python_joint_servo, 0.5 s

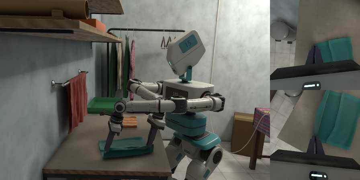R joints 101 -4 -99 91 -94 86 107, 418 77 783, 25 -8 -97, -20 -98 3, 5. L joints 95 1 -100 43 -79 70 21, 655 -2 788, 22 -19 -96, -36 -93 10, 5. Torso joints 203. Base. Camera 1151 977 1349, -56 -81 -20, -83 56 3
right.servo_j([1.754, -0.068, -1.731, 1.593, -1.632, 1.493, 1.863])
right.gripper.move(0.005)
left.servo_j([1.653, 0.023, -1.751, 0.750, -1.383, 1.218, 0.358])
left.gripper.move(0.005)
torso.move(0.203)
base.move(0.000, 0.000, 0.000)

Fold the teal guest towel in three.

right.servo_j([1.790, 0.064, -1.706, 1.766, -1.622, 1.501, 1.908])
right.gripper.move(0.006)
left.servo_j([1.679, -0.027, -1.732, 0.759, -1.377, 1.221, 0.417])
left.gripper.move(0.006)
